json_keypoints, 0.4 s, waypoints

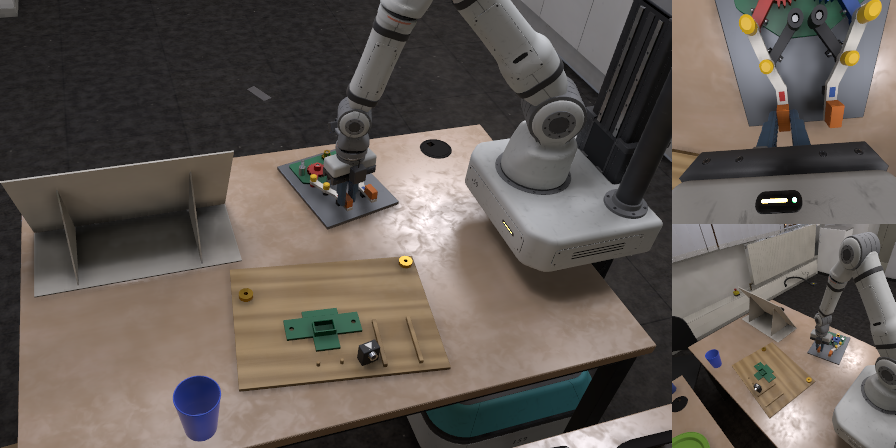R 441 -133 51, 0 0 -100, -97 -22 0, 17. Base. Camera 895 994 1076, -27 -69 -67, -95 30 6
{"arm": {"points": [440.9, -133.1, 170.8, 458.8, -129.2, 50.8, 423.1, -137.3, 50.8]}, "base": [0.0, 0.0, 0.000]}

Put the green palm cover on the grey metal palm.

{"arm": {"points": [440.9, -132.6, 175.0, 478.4, -124.2, 55.0, 403.3, -141.4, 55.0]}, "base": [0.1, 0.0, 0.000]}
